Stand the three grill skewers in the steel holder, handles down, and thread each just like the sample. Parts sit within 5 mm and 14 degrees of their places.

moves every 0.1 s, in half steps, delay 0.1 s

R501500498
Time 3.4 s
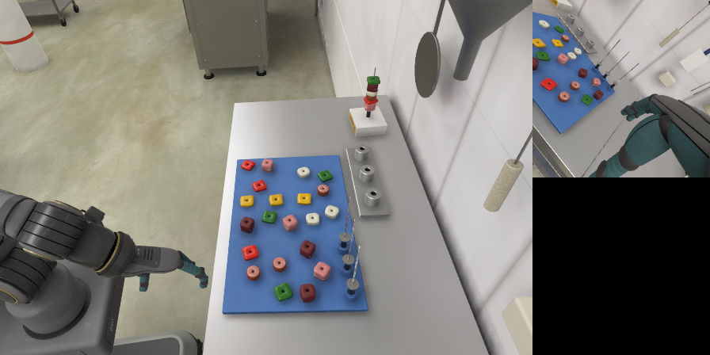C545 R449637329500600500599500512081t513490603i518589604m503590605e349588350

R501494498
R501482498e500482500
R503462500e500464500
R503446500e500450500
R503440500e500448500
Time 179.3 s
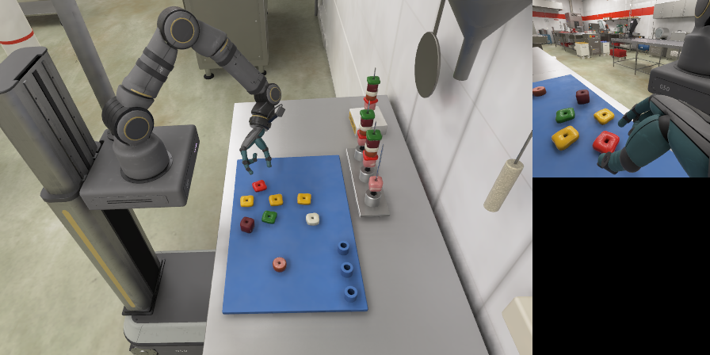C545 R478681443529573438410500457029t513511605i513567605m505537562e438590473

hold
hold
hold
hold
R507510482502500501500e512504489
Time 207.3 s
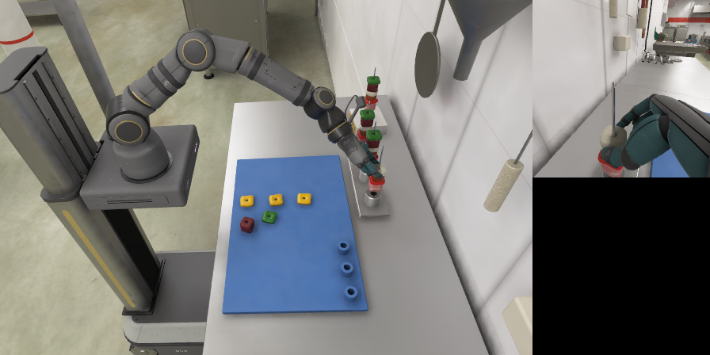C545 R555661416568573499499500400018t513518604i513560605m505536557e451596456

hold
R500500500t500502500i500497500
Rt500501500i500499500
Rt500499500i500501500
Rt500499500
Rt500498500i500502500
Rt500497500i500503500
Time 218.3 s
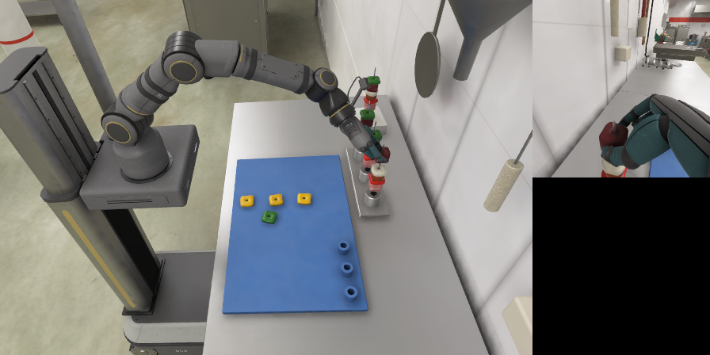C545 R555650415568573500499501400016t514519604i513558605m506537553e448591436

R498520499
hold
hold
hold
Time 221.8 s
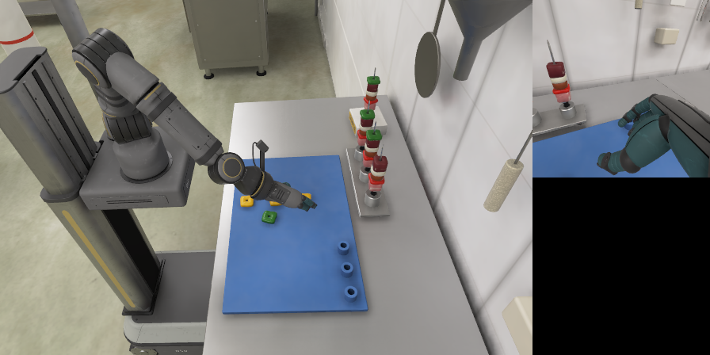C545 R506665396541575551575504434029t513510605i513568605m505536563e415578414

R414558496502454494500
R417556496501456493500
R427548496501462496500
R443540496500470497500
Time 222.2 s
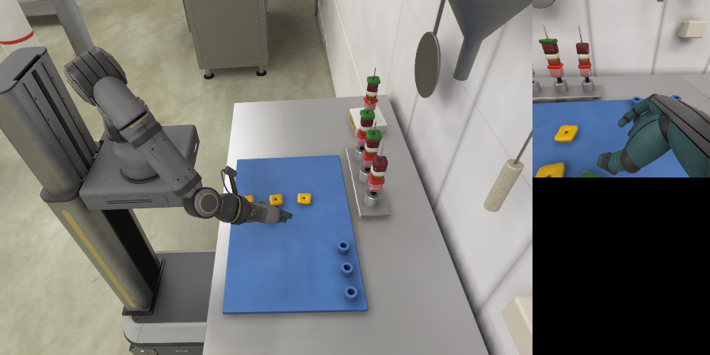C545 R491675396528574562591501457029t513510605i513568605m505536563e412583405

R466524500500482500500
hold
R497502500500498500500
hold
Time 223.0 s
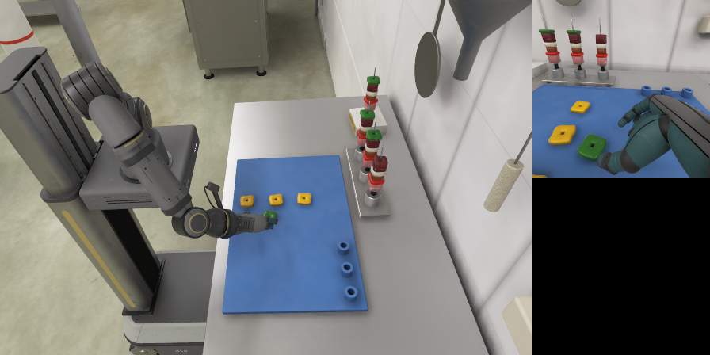C545 R483682397520573565596500471029t513510605i513568605m505536563e411586401

R515540544500498500500
R513542534
R509538523e504528474
R505526512
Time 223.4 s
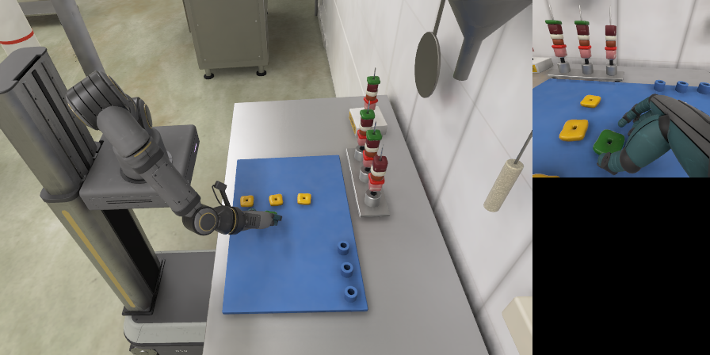C545 R485689404519573566596500472029t513510605i513568605m505536563e413590398

hold
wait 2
Rt499505500i500495500
hold
hold
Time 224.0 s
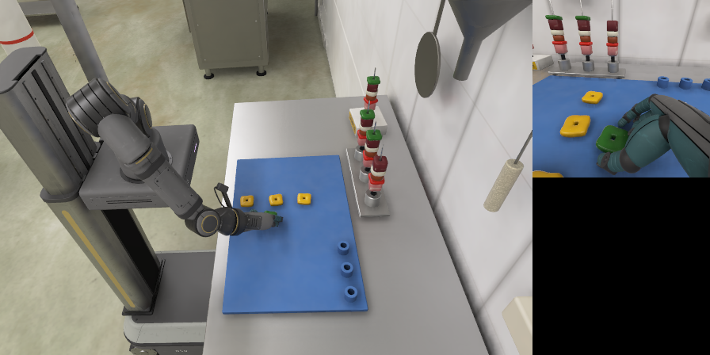C545 R486691405519573566596500472029t514510604i513568605m505536563e413592395

Rt499505500i500495500
Rt499505500i500495500
Ri500495500
Rt499505500i500495500
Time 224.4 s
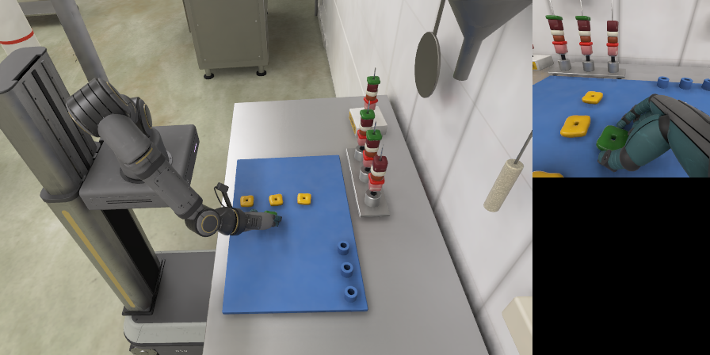C545 R486691405519573566596500472024t514513605i513563606m505536563e413592395

Rt499505500i500494500
R500502500t499505500i500494500
Rt499503499i500495499m500500499
Rt499507499i500491498m500500498
Rt500510498i501489497m500500497
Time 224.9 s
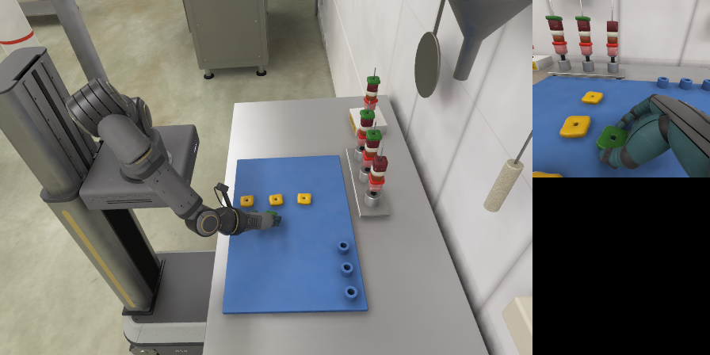C545 R486691405520573565596499472021t514515605i513562606m506536562e413592395

hold
R500500500t500511498i501489498m500500497
Ri501490498m500500497
R500498500
R501482498t499507499i500493499m500500497
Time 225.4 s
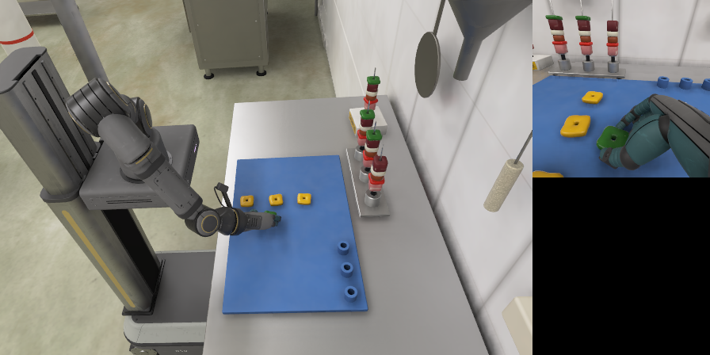C545 R486691405519573566596500472019t514516605i513560605m506536558e413592396

R501454498t499505499i500496499
R511424496500504500500m500501498
R527402489500512500500m500501500
R549400479500524500500
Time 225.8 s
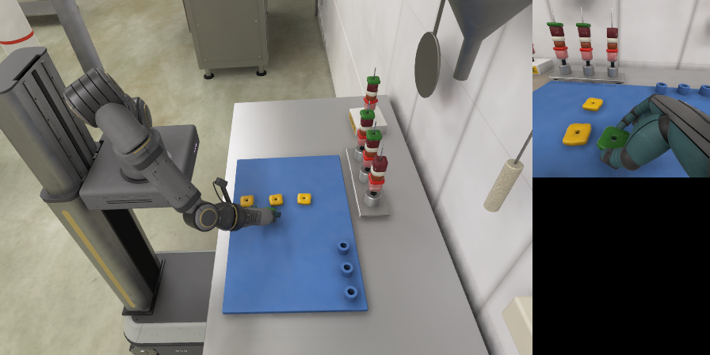C545 R486684405520573565596500471020t513516605i512560605m506537555e412587400

R573410470500534500500
R588424464502542501500
R598432462501546498500
R597438466501546498500t501506499i501494499
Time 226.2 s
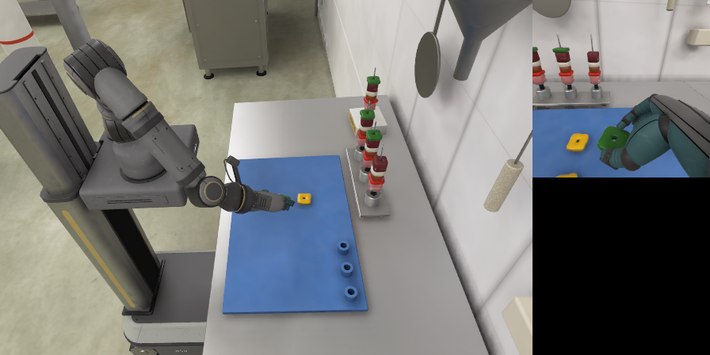C545 R497668400531573561589500455020t513516604i512561605m506537556e412579410

R593440471500548500500t501507499i501493499
R589440478500548500500t501508499i501492499m500500499
R588440485500548500500t501509499i501491499
R585442493498548499500i501490498m500500498
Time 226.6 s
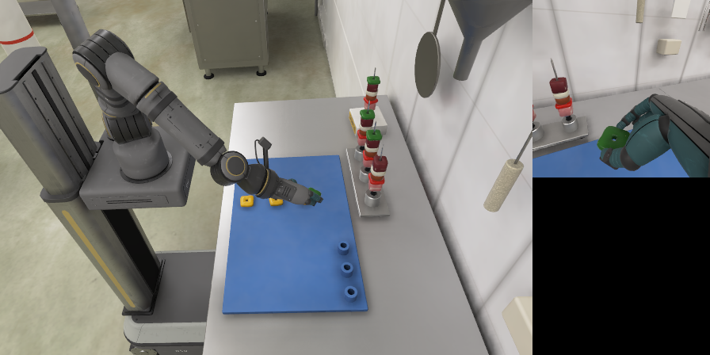C545 R514657394546573550573501432020t513516604i513561605m506537556e416578415

R581446500498548499500t500510498i501489498m500500498e536494535
R575448511500548500500e544494556
R570448522500546500500e546496563
R567446533498548499500e543498557
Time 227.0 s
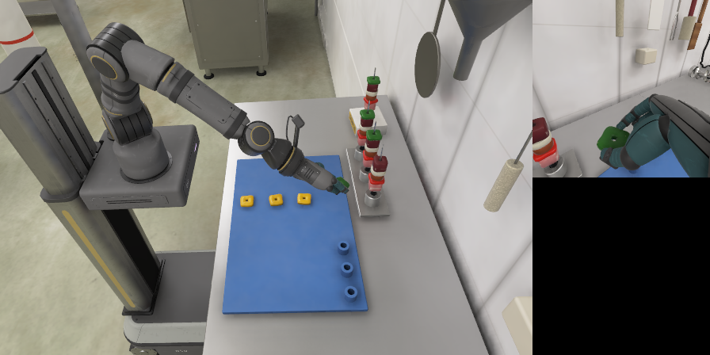C545 R529648393559573535551501414020t513516604i512560605m506537554e422577420

R561448546497548500500
R552454562500548500500
R545460580500546500500
R534466587500544500500t500507499i501493499
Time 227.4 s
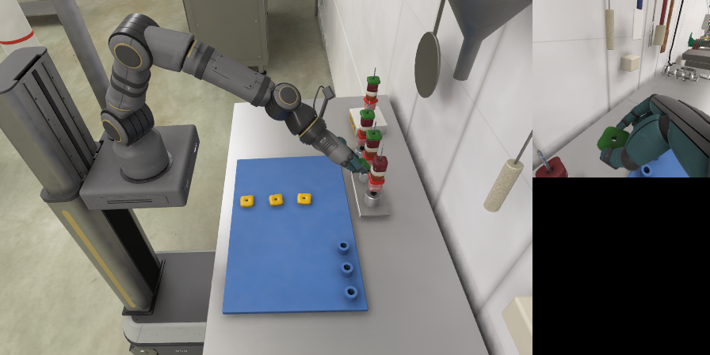C545 R540639400566573517524500403020t513517604i512560605m506537553e429577429

R526474584499536502500t500504499i501496499m500500501
R514482564499526502500m500500502
R506492536
R501496511500506500500m500500502
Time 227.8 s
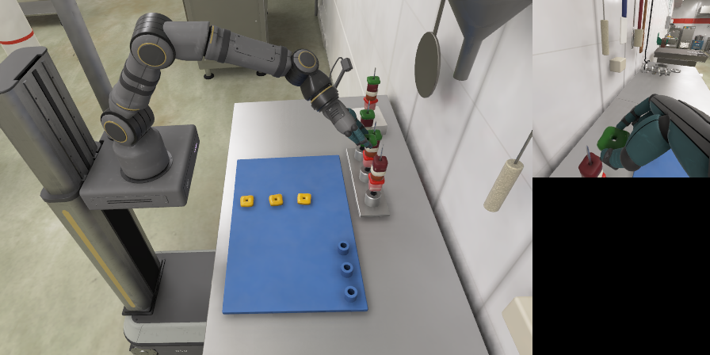C545 R545634414568573501502500400021t513516604i512560605m506537554e435580435

hold
hold
hold
hold
R521502497
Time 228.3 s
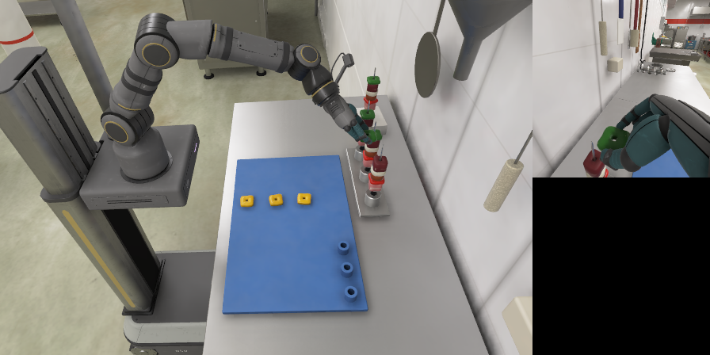C545 R545634416568573500499500400021t513516604i513560605m506537556e436580435

R542506494
R555512494
R552516494t501506500m500500501
R535518496t501507499i501494499
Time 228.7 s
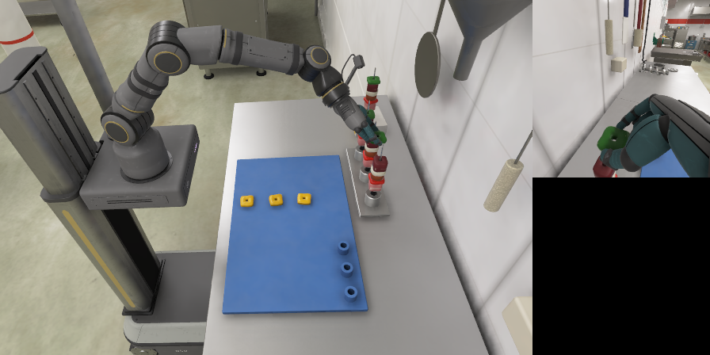C545 R552635415568573500499500400021t513516604i513560605m506537556e441584435

R518520497t501508499i501493499m500500499
R504524498t500505499i500495499m500500499
R500532500
R498552499m500500501
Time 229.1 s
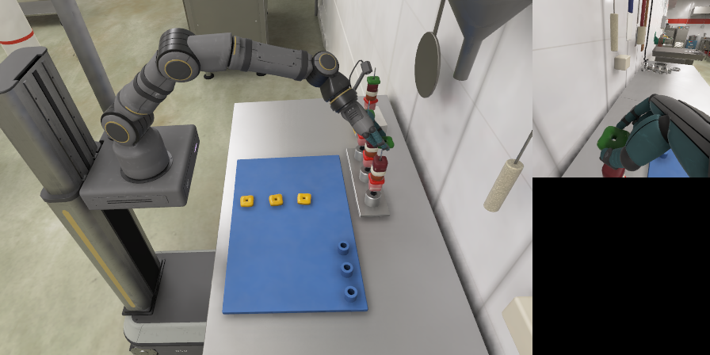C545 R555639415568573499499500400020t513516604i512560605m506537556e445588434

R500568500
R500564500
R500544500
R498520499
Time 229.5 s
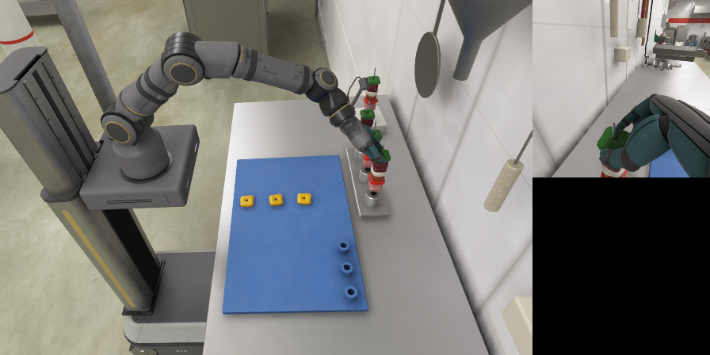C545 R555649415568573500499500400021t513516604i512560605m506537557e448591435

hold
hold
hold
R501500498t500504500i501496500
R501502498t500501500i500499500
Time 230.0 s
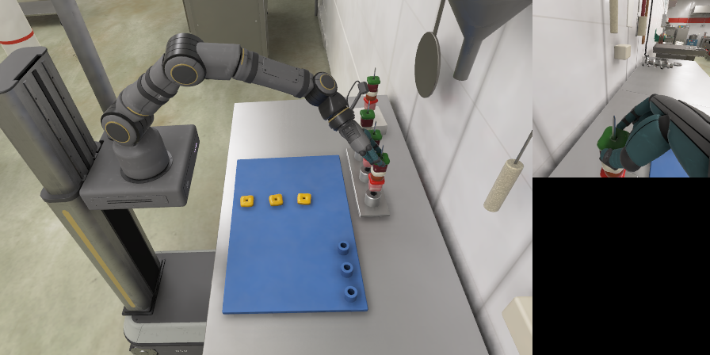C545 R555651415568573500499500400021t513516604i512560605m506537557e448591435

Rt500499500i500501500
Rt500499500i500501500
Rt500498500i500502500
R500500500t500497500i500502500
R498500499t500494500i500507500m500500501
R493498499t499493500i500509500m500499503
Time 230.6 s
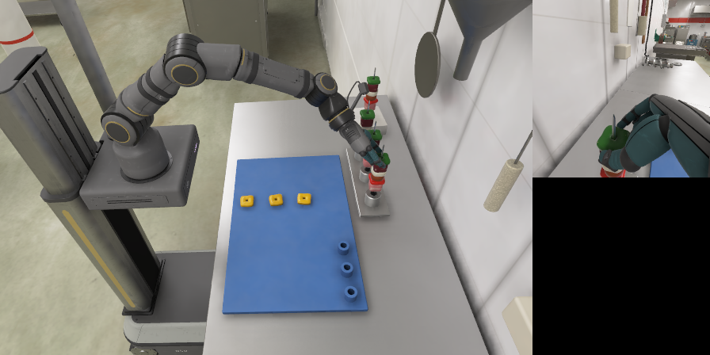C545 R555651415568573500499500400024t513513604i512563605m506537557e448592435

R470492498m500499504
R445482500m500499504
R426456501t500499500
R422428502
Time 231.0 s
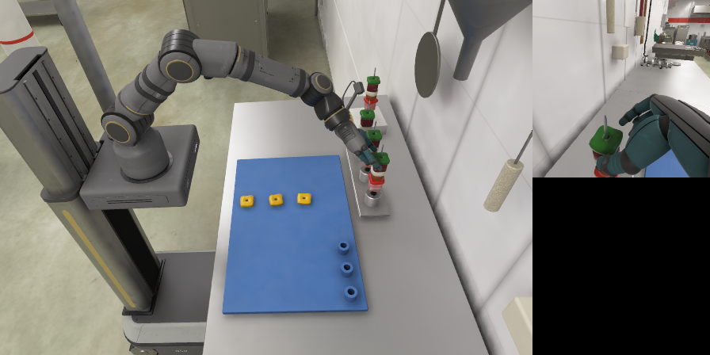C545 R551650415568573500499500400034t513507604i512571605m506536560e445588435

R421404501
R421394501m500500501
R421390501
R422394502
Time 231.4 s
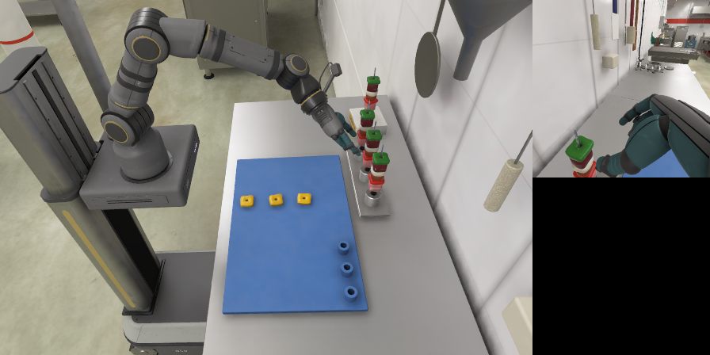C545 R537636415569573500499500400035t513507604i512572605m506536562e430576437

R431408502
R445426500
R466454500
hold
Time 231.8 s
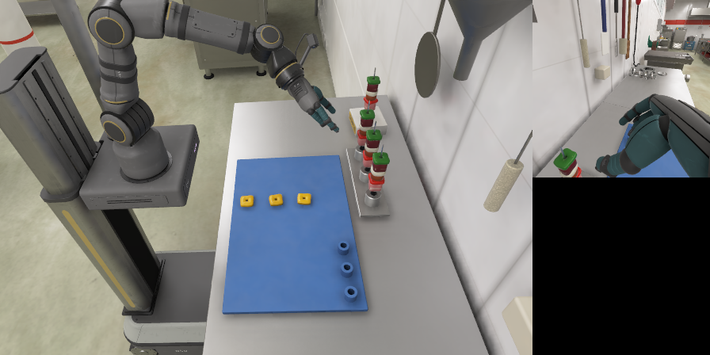C545 R524619415569573500499500400035t513507604i512572605m506536562e414570441

hold
hold
hold
hold
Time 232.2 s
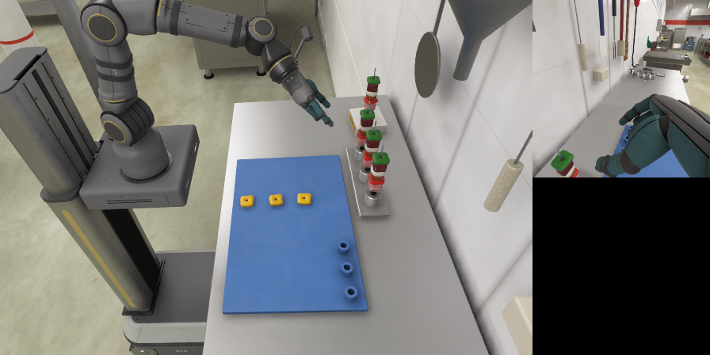C545 R522617415568573500499500400035t513507604i512572605m506536562e412570442

hold
hold
hold
hold
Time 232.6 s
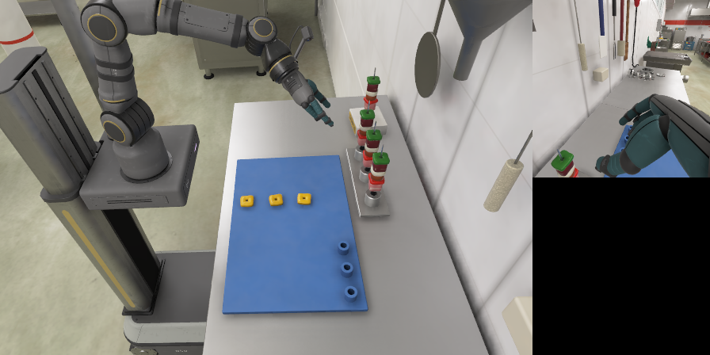C545 R522617416568573500499500400035t513507604i512572605m506536562e412570442

hold
hold
hold
hold
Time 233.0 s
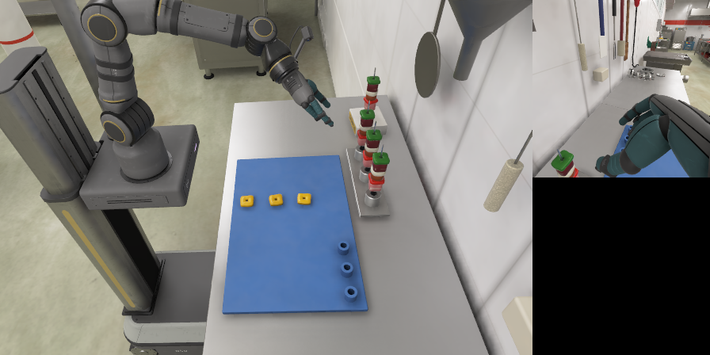C545 R522617416568573500499500400035t513507604i512572605m506536562e412570442

done
